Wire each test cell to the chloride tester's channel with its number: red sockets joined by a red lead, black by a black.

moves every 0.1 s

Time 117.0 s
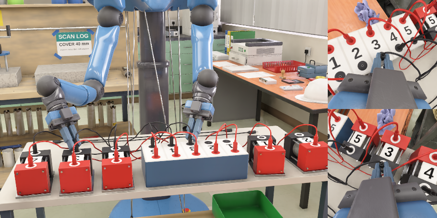C518 R424617519544577454427501431013e420595619 L518617532471577443410499545013e539600640

R500498501500500499509 L499499501500500501509
hold
hold
hold
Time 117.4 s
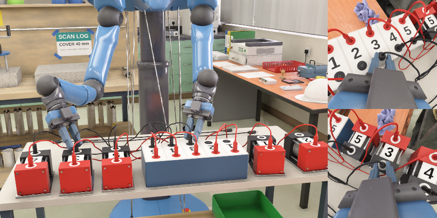C518 R424617519545576454427501431022e419595619 L518617532470577443410498545022e539600640

hold
R498496503 L503495504
R495488509500499501500 L506487510501500499500
R492482516501498505500 L509481518503502496500
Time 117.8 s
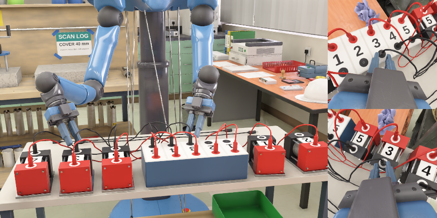C518 R422613521544577454428500431022e419595620 L519613535471578444411499545022e540600641

R490480521503496511500 L513480525506505491500
R490482523502494514500 L518481529507508487500
R492484524499495516500 L523483533506508485500
R493487524497496516500 L526485535502507485500
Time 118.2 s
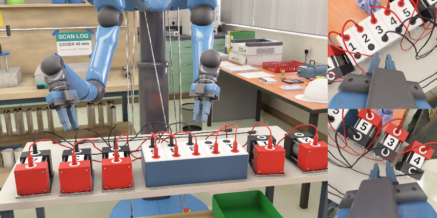C518 R418606532529586457434485426022e420597621 L528605548482586453417512554022e541600641

R494489524495497516500 L528487536497507485500
R494490524494497516500 L529490536495506484500
R494492525494497516500 L529492534495506483500
R495494524494496516500 L527495531496506483500
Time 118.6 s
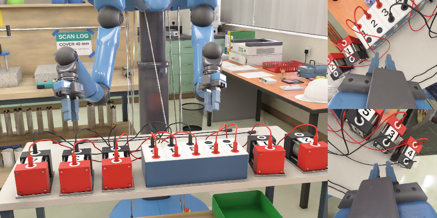C518 R416601543510586450445463425022e424602629 L541601563498585447428535560022e542605650

R496496524496496516500 L526498529498505482500
R496498524498496516500 L526500528501505482500
R497499524500496516500 L525501527503505482500
R497500524501496516500 L524503526504505483500
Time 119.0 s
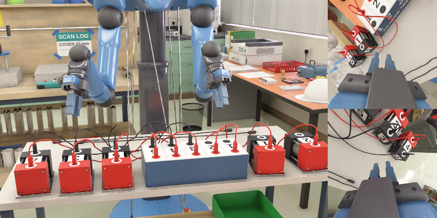C518 R415600553492585449460450423022e429607638 L552601575516583447445552565022e542609660

R498501524502495516500 L522504526505505483500
R498503523504495516500 L521504524507504483500
R498505523505495516500 L520505523508504484500
R498506522505495516500 L520506522508504485500
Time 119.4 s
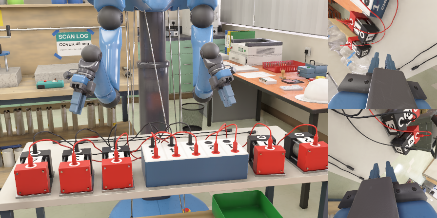C518 R414602564475584452479447418022e433610646 L562603586533582454464556574022e542611668

R498506521506495515500 L520507522509504485500
R499507521507494515500 L519507521510504485500
R499509521507495515500 L519509521511504486500
R499511520508495514500 L519511521512503487500
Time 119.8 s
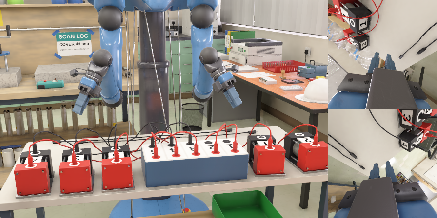C518 R413606573459581459498454411022e436612655 L571606595549580464481550584022e542613675

R499513520509495514500 L519512521513502487500
R499515520509496514500 L518514521513502488500
R500517520510497513500 L517517521514502489500
R500520519511498513500 L517520520515500490500
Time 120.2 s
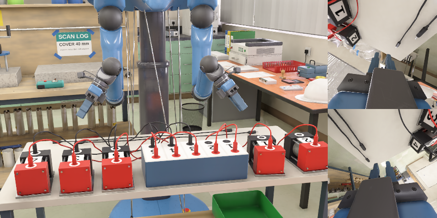C518 R413613582445577468511469406022e436613664 L579614604562575479491534594022e542614682

R500524518511498513500 L516522519515499491500
R500527515511499512500 L515525517516498492500
R499529513512502512500 L513528515516497493500
R499529510511503511500 L509528511514496493500
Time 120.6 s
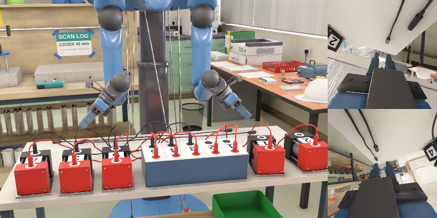C518 R413625588431570482515489402022e436614671 L585625611572570499490512599022e542614686

R499526506509503509500 L506525507512496494500
R499521504507502507500 L504520504509497496500
R500516502505501504500 L502516502506498497500
R500511500502501502500 L500511501503499498500
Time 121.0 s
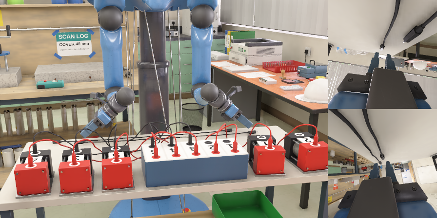C518 R413634590424565490513500401022e436614671 L587634613576564510487500599022e542614685

hold
R500500500
L500500500
hold
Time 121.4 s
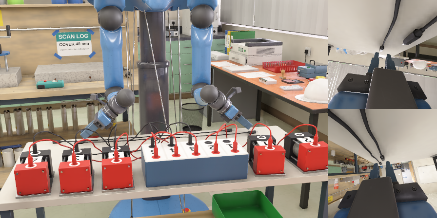C518 R413634590424564490512500401022e436614670 L587634613576564510487500599022e542614685

R497502499 L503502499
R493507497 L507506498501501500500
R491511497 L509509498
R493512499 L507512500
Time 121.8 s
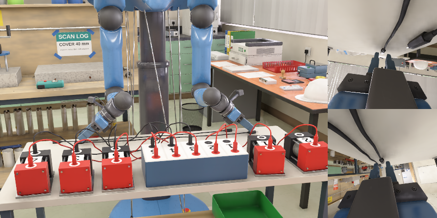C518 R410638589424564490512500401022e436614671 L590637612576564510487499599022e542614685

R496509499 L504511501
R498506500 L502507500
R500503500 L500504500
hold
